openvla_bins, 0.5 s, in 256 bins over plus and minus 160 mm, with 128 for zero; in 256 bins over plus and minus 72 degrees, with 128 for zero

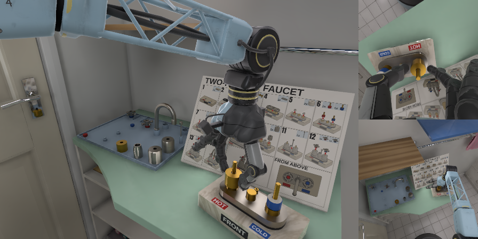R 129 124 517, 0 92 39, -45 -35 82, 46, tips 0 -36 176, 30 123 159, 0 33 178, -30 123 158. Camera 1250, -1 -92 -40

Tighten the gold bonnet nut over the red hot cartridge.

128 128 128 127 52 95 76 128 128 128 128 128 128 128 128 128 128 128 128
